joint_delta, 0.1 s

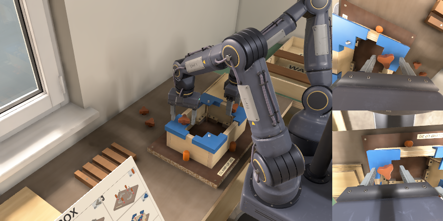R joints 0 24 33 120 -36 57 -125, 342 -90 141, 0 -1 -100, -4 100 -1, 68. L joints -35 36 -21 97 -8 55 130, 460 90 140, 0 0 -100, 95 30 0, 68. Torso joints 464. Base. Camera -67 907 908, 48 -64 -60, -80 -60 1

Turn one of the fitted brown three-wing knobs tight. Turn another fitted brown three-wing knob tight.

R547510558501482517239500 L455509432502549497738500 B500500500
